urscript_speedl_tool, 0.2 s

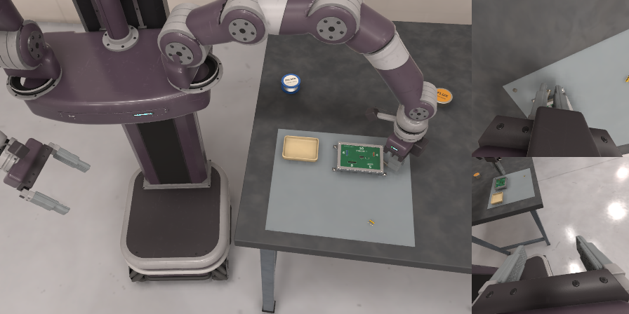R -396 816 481, 73 66 -18, -23 0 -97, 94. L 332 965 611, 2 100 -2, -70 0 -72, 15. Camera 999, -5 83 55, 100 6 0

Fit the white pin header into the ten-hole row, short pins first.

speedl(in_tool([0.000, 0.000, 0.000, 0.00, 0.00, 0.00]), a=5) # right
rq_move(0) # right
speedl(in_tool([-0.013, -0.001, 0.041, 0.00, 0.00, 0.00]), a=5) # left
rq_move(213) # left
